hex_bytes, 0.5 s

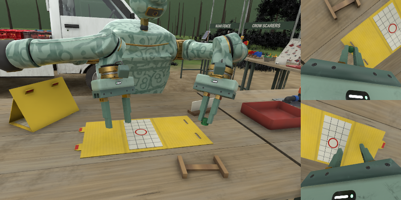R -79 247 467, 16 95 -26, -73 -6 -68, 53. L 172 235 485, -23 93 -30, -80 -1 60, 16. Base. Camera 294, 2 36 93, 100 -5 0

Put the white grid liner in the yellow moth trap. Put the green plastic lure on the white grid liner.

6A9A2A7ED8F46EE3E7B36A66BBE94D800800800DF5800800800
